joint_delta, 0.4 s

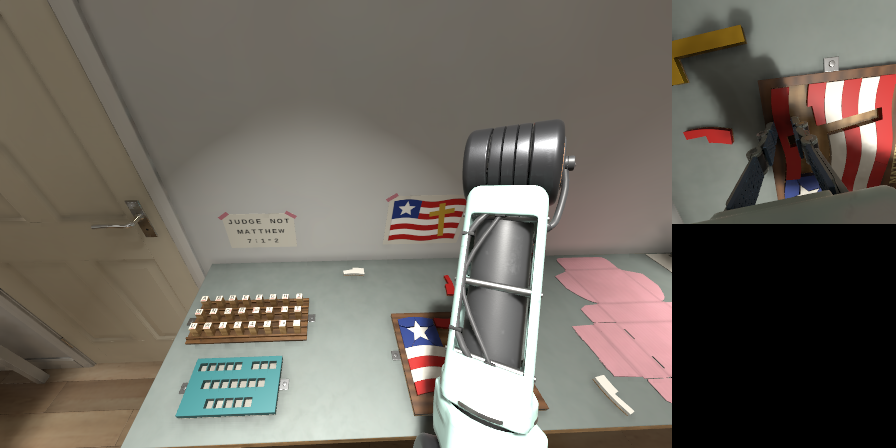R joints 12 40 -28 107 28 40 23, 423 -267 842, -1 -1 -100, -98 -18 1, 26. Torso joints 341. Base. Camera 7 135 1491, 80 0 -60, 0 -100 0

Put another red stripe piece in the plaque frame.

R503508505498504494498490
